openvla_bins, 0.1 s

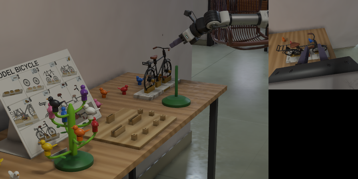R 184 -211 2054, -67 39 63, 48 -41 77, 31. Camera 637, -2 -95 -30

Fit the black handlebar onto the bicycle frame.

139 131 120 122 127 133 147
